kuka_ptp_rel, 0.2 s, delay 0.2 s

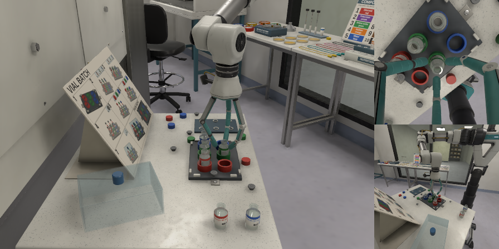R joints 94 80 -120 114 -101 66 40, 359 -366 63, 0 0 -100, -100 8 0, 36, tips 0 -25 199, 21 12 199, -21 12 200. Torso joints 488. Base. Camera 709 395 536, -27 -85 -45, -95 31 -1

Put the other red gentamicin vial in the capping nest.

PTP_REL {A1 0.07, A2 -8.05, A3 0.20, A4 -1.22, A5 1.14, A6 -0.66, A7 6.54}
GRIP(38.4)
